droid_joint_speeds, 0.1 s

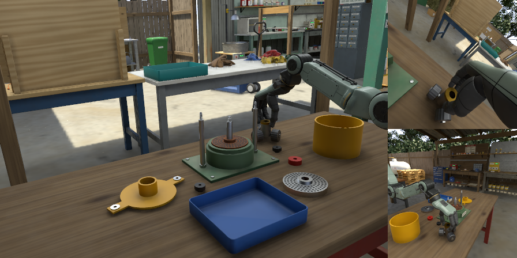R joints 22 33 78 4 -72 -5, 753 -238 79, 3 -1 -100, 96 -29 3, 41, tips 20 22 149, 28 82 150, 5 81 151, -16 75 145. Torso joints 625. Camera 217 865 459, 60 -74 -32, -79 -62 -4

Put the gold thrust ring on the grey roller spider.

[0.00, 0.01, 0.06, 0.00, -0.07, 0.00, 0.50, 0.000, -0.021, 0.000, 0.000, 0.042, 0.001, 0.000, 0.052, -0.005, 0.000, 0.040, 0.000, 0.000]
